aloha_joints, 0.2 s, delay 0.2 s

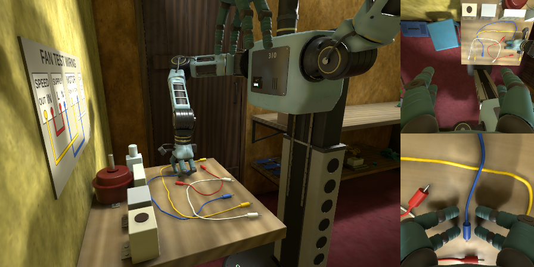R joints 92 28 -127 108 -105 54 -12, 399 -102 -6, 7 1 -100, 13 -99 0, 22, tips 19 -19 109, 19 19 109, -19 19 109, -19 -19 109. L joints -7 133 41 113 -39 95 -45, 346 224 424, 0 0 -100, 0 -100 0, 112, tips 19 66 131, 19 -66 131, -19 -66 131, -19 66 131. Torso joints 712. Base. Camera 576 640 376, -31 -91 -27, -94 33 -2
[-0.123, 2.330, 0.716, 1.972, -0.676, 1.653, -0.792, 1.00, 0.019, 0.066, 0.131, 0.019, -0.066, 0.131, -0.019, -0.066, 0.131, -0.019, 0.066, 0.131, 1.606, 0.489, -2.217, 1.883, -1.837, 0.950, -0.213, 0.20, 0.019, -0.019, 0.109, 0.019, 0.019, 0.109, -0.019, 0.019, 0.109, -0.019, -0.019, 0.109, 0.712, 0.000, 0.000, 0.000]

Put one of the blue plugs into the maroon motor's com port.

[-0.123, 2.330, 0.716, 1.971, -0.676, 1.653, -0.793, 1.00, 0.019, 0.066, 0.131, 0.019, -0.066, 0.131, -0.019, -0.066, 0.131, -0.019, 0.066, 0.131, 1.603, 0.488, -2.218, 1.882, -1.842, 0.947, -0.209, 0.06, 0.019, -0.011, 0.109, 0.019, 0.011, 0.109, -0.019, 0.012, 0.109, -0.019, -0.012, 0.109, 0.712, 0.000, 0.000, 0.000]
